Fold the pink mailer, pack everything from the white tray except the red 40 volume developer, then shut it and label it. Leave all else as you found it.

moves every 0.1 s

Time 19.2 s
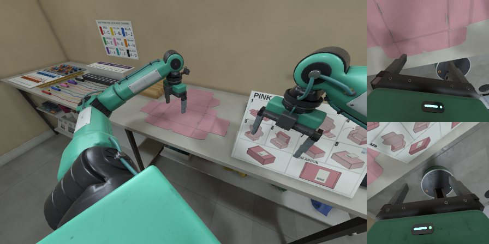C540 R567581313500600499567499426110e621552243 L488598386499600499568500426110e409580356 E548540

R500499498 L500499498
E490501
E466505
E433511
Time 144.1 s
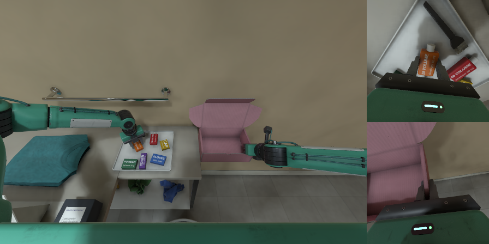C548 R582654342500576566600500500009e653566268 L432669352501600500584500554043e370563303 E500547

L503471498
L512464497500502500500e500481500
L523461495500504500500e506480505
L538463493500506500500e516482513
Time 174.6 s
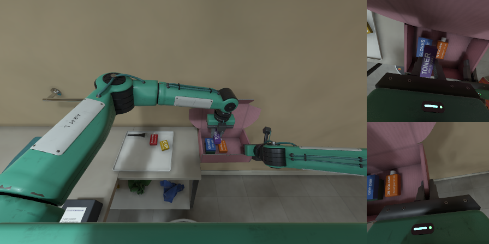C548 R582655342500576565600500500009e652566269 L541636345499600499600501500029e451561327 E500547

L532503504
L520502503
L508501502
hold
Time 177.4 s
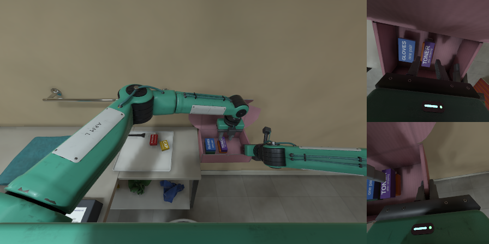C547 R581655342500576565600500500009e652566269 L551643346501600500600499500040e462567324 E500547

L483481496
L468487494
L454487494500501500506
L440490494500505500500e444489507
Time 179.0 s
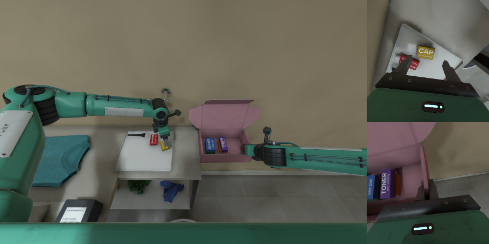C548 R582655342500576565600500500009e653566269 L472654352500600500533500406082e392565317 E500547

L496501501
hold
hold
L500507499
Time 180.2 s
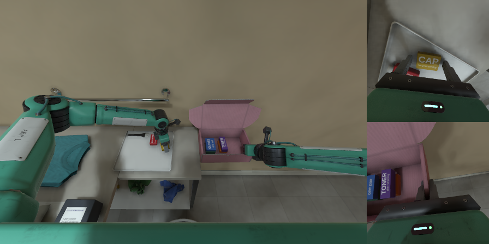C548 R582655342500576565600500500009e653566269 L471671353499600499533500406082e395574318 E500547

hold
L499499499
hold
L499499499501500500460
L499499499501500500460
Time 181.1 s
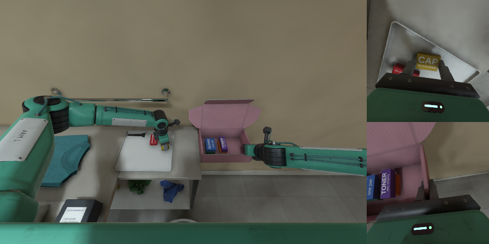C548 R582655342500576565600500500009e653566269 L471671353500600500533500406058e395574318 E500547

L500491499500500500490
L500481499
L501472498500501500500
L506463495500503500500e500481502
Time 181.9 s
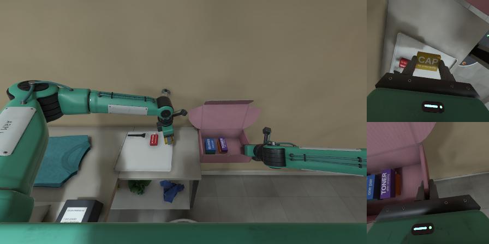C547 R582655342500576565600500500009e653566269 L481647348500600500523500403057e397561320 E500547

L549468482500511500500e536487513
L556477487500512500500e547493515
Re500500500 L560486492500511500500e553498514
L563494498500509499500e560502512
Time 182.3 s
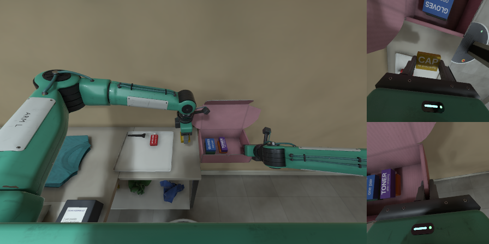C547 R582656342500576566600500500009e652567269 L504637343500600500507500400057e415557326 E500547

Re500503499 L563501501500507499500e561508507
L557502503501504499500e555509504
L547504503501502499500e548510501
L534502503
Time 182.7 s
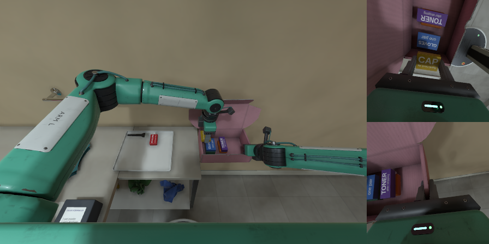C548 R581655342500576565600500500009e652566269 L528637345500600500500500400057e438559328 E500547

L522502502
L509501500
L502500499
hold
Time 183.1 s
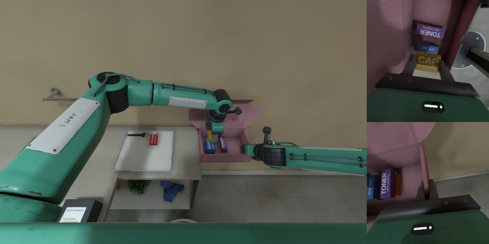C548 R581655342500576565600500500009e652566269 L534638345500600500500500400057e444561328 E500547

hold
L499506500
L499514500
L499523500500500501500
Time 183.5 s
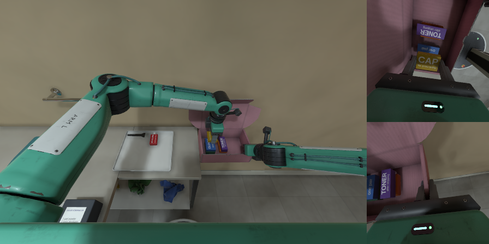C547 R582655342500576565600500500009e652566269 L534641346500600500500500400057e445563328 E500547

L499527500
L499526499
L499520499e503511498
L499512498e504506499
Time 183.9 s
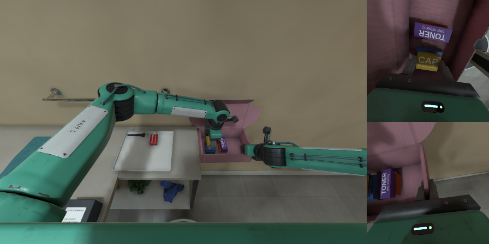C548 R582655342500576565600500500009e652566269 L534652346499600500500500400057e446569327 E500547

L499507498e502504499
hold
L499500500
hold
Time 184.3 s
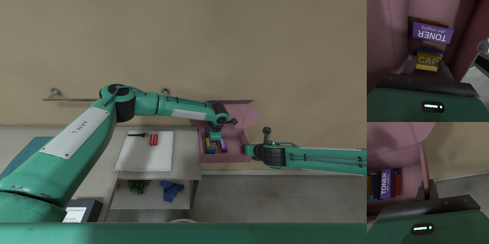C548 R582655342501576565600499500009e652566269 L534654346500600500500500400057e447570327 E500547

hold
L499499498500500500514
L499499498500500500509
hold
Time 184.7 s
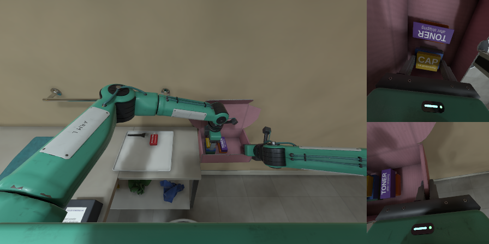C548 R582655342500576565600499500009e652566269 L534654346500600500500500400067e447570327 E500547

hold
L499497499
L499487499
L500475499
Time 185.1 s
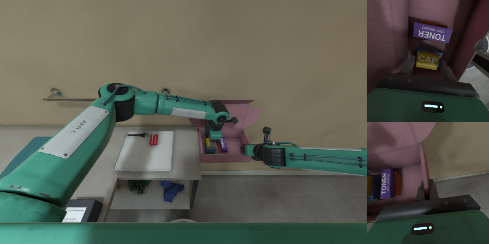C548 R582655342500576565600500500009e652566269 L534652346500600500500500400066e446569327 E500547

L500469499
L500470499
L493477498e492486501
L484484497e486487502
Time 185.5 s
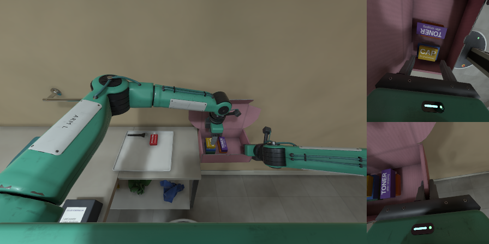C547 R581655342500576565600500500009e652566269 L532640345500600500500500400066e444562328 E500547

L468487495
L455487494
L442490494
L433494494501500500494e439491494
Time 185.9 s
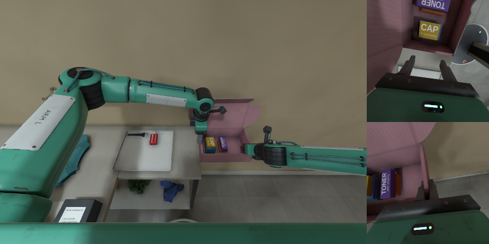C548 R581654342500576565600500500009e652566268 L516635344500600500500500400066e427557328 E500547

L429499497503500500500e435492489
L429504500504500500485e438494485
L430510503506501500500e438498480
L431511508508501500476e442499477
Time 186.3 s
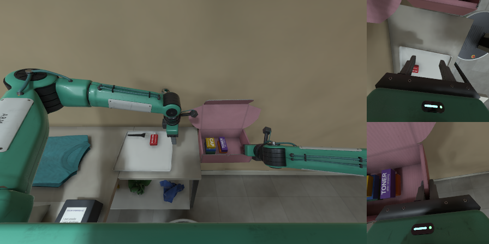C547 R582655342500576565600500500009e653566269 L487638344500600507499507400063e400555321 E500547

L431514511508500500500e446504474
L431515514509500500492e448503471
L431517514509500501500
L433515515509500501496
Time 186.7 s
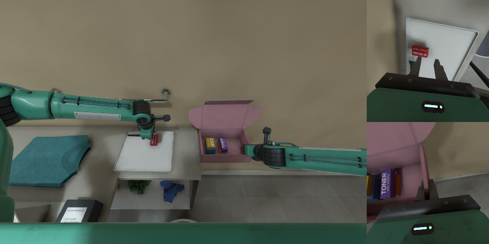C547 R582656342500576565600500500009e653567269 L455646350500598521499521402030e377557308 E500547

L436518518508500500500
L441519523506500500500
L451518527504500500500e483506484
L462517529503500500500
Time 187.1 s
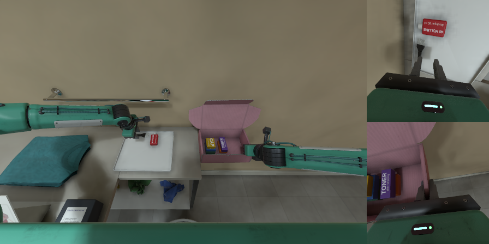C547 R582655342500576565600499500009e653566269 L433653361501596528499528404030e364560297 E500547

L475512526
L485509518
L494504509
L498501502
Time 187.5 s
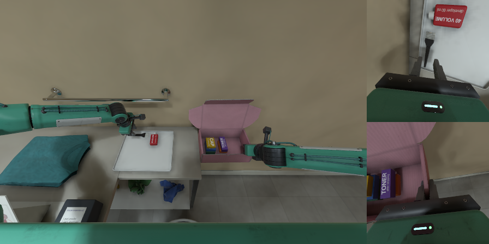C548 R582655342500576565600499500009e653566269 L427657367501596529499529404030e363562296 E500547

hold
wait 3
L501499499
hold
L501499499
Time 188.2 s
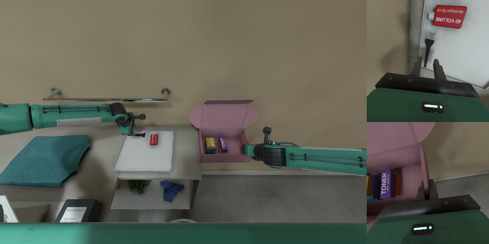C547 R582655342500576565600499500009e653566269 L427657367500596529499529404030e363562297 E500547

hold
hold
L500506501501500500497
L500513503501499500495
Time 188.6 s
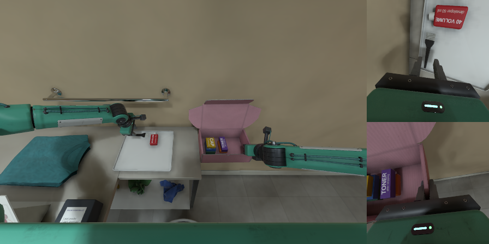C547 R582655342500576565600499500009e653566269 L427659368500596529499529404025e364562297 E500547

L500519505
L500521506500498500500
L500519506
L500514504e508506507
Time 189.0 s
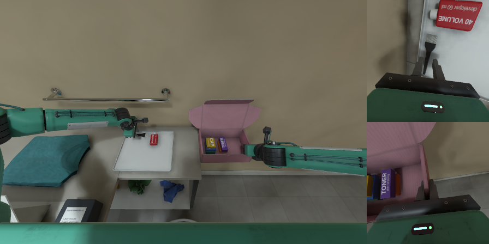C548 R582655342500576565600499500009e653566269 L428667371500596529501529404025e367567300 E500547

L499509503
L499506502
hold
L500501499
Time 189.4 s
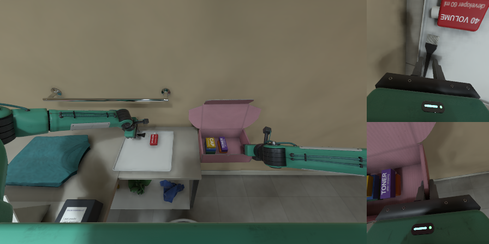C548 R582655342500576565600499500009e653566269 L427670372500596529501529404025e368568301 E500547

hold
hold
hold
L500501499
L500503499
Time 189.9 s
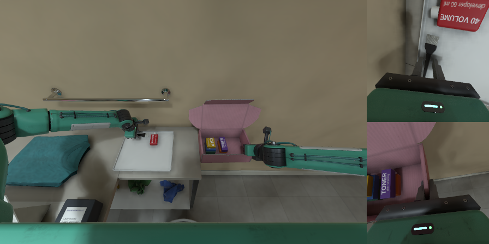C547 R582655342500576565600499500009e653566269 L427670372500596529501529404025e369569301 E500547

L499504499
L499504499
L499504499
L499499499
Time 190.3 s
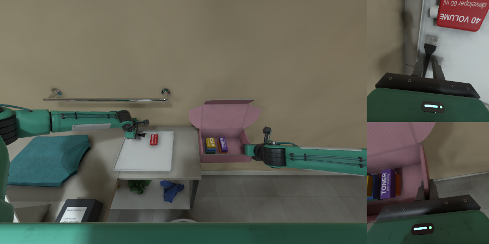C547 R582655342500576565600499500009e653566269 L427671372500596530501530404025e369569302 E500547

hold
hold
L500499499
hold
hold
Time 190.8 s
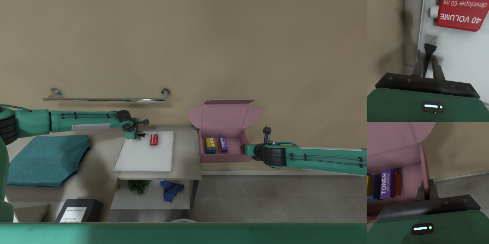C547 R582655342500576565600499500009e653566269 L427671372500596529501529404025e369569301 E500547

R500499499 L500500499500500500490
L499500499500500500474
hold
R499498499 L499501499
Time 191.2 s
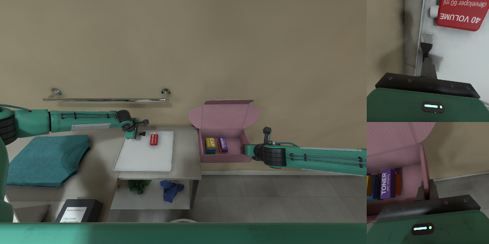C547 R582655342500576565600499500009e653566269 L427671372500596530501530404000e368569301 E500547

hold
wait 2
L500499498
L500496497500500498514
L499492496500502494508
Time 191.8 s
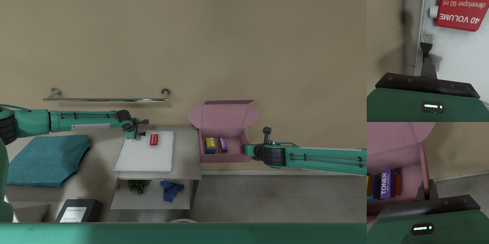C547 R582655342500576565600499500009e653566269 L427671371500596529501529404000e368569301 E500547

L498489496500504488512
L498489496501506482500
L498491496501507478508
L497492497500507476500
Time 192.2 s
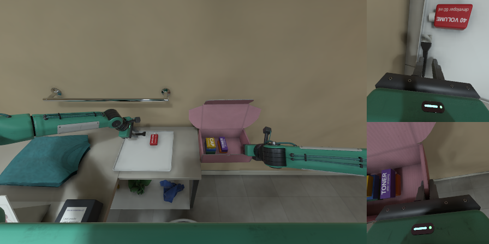C547 R582655342500576565600499500009e653566269 L427667370524593529501529404023e360570292 E500547

L496493498499507476500
L493495500498507476500
L492498501497506477500
L493499501497505481500
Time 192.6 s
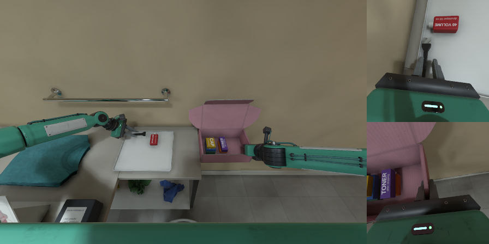C547 R582655342500576565600499500009e653566269 L425665370557579522501526403023e355579283 E500547

L496499501497504486503
L499499500
L500499499
hold
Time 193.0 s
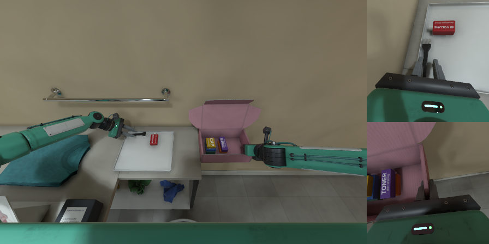C548 R582655342500576565600499500009e653566269 L424665370567572518501523403026e356584282 E500547

hold
hold
hold
L501501501495499500496
L502503502491498499500e510499514
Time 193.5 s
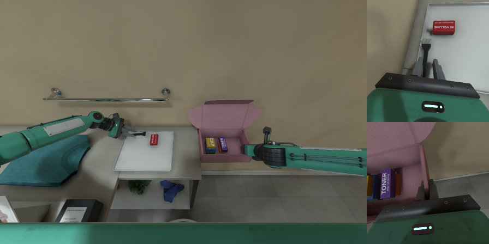C547 R582655342500576565600499500009e653566269 L424666371567573516502520402025e356584283 E500547

L502504503491498499500
L500505502493499500500
hold
L500501499
